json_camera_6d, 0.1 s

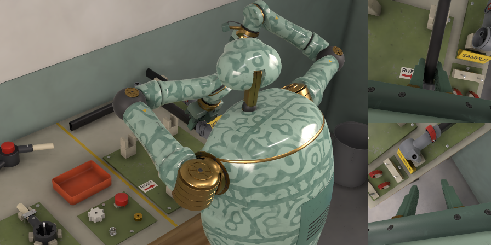R 168 -192 2097, -36 82 45, -36 -57 74, 45. L 33 6 1941, -31 55 78, 75 -36 55, 19. Base. Camera 1249, 5 -81 -59
{"right": {"position": [0.168, -0.192, 2.097], "rotation": [-0.863, -0.106, -0.495, -0.356, -0.567, 0.743], "gripper": 0.045}, "left": {"position": [0.033, 0.006, 1.941], "rotation": [-0.588, -0.752, 0.299, 0.748, -0.364, 0.554], "gripper": 0.019}, "base": [0.000, 0.000, 0.000]}

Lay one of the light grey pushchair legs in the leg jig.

{"right": {"position": [0.168, -0.192, 2.097], "rotation": [-0.863, -0.106, -0.495, -0.356, -0.567, 0.742], "gripper": 0.045}, "left": {"position": [0.032, 0.008, 1.944], "rotation": [-0.588, -0.751, 0.300, 0.749, -0.364, 0.554], "gripper": 0.000}, "base": [0.000, 0.000, 0.000]}
